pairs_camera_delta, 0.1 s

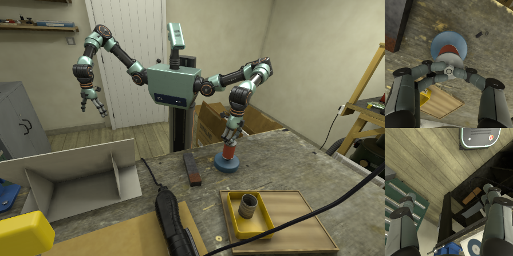R -579 -95 1030, -6 85 52, 95 20 -23, 126, tips 0 -75 146, 12 74 147, -12 74 147. L 186 66 845, -5 85 52, 74 -31 59, 9, tips 0 15 129, 12 -13 130, -12 -8 130. Base. Camera 636, 6 -85 -52

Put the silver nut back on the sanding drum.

R: position x=+0 y=+0 z=+0 | L: position x=+0 y=+0 z=+0 rotation rx=+0.0 ry=+0.4 rz=+0.3 grip=-9 thumb thumb_x=+0 thumb_y=-4 thumb_z=-1 index index_x=+0 index_y=+5 index_z=-2 middle middle_x=+0 middle_y=+4 middle_z=-2 | base forward=+0 left=+0 turn_left=+0.0
